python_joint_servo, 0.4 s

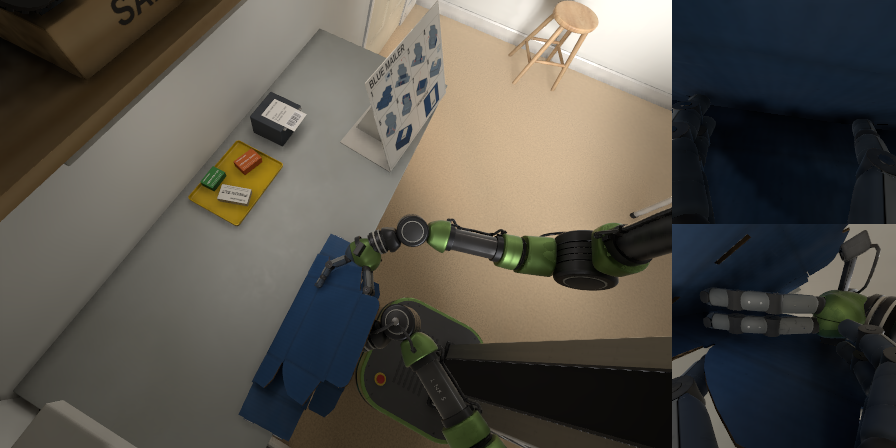R joints -10 -10 90 58 -35 -151, 462 36 880, 9 96 -25, -90 19 38, 99, tips 0 -59 146, 12 58 146, -12 58 147. L joints -37 -10 88 -62 -80 -14, 495 111 819, 81 1 -58, -6 100 -6, 126, tips 0 76 145, 12 -75 146, -12 -74 147. Torso joints 696. Base. Camera 470 178 1617, 10 -38 -92, -89 -45 9
right.servo_j([-0.183, -0.173, 1.564, 1.019, -0.608, -2.631])
right.gripper.move(0.099)
right.move_thumb(0.000, -0.059, 0.146)
right.move_index(0.012, 0.058, 0.146)
right.move_middle(-0.012, 0.058, 0.147)
left.servo_j([-0.652, -0.169, 1.527, -1.087, -1.398, -0.240])
left.gripper.move(0.126)
left.move_thumb(0.000, 0.076, 0.145)
left.move_index(0.012, -0.075, 0.146)
left.move_middle(-0.012, -0.074, 0.147)
torso.move(0.696)
base.move(0.000, 0.000, 0.000)

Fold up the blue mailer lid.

right.servo_j([-0.161, -0.055, 1.552, 0.794, -0.792, -2.226])
right.move_thumb(0.000, -0.058, 0.146)
right.move_index(0.012, 0.057, 0.147)
right.move_middle(-0.012, 0.057, 0.147)
left.servo_j([-0.639, -0.170, 1.515, -1.077, -1.365, -0.239])
left.gripper.move(0.119)
left.move_thumb(0.000, 0.066, 0.149)
left.move_index(0.012, -0.069, 0.149)
base.move(0.000, 0.000, -0.001)
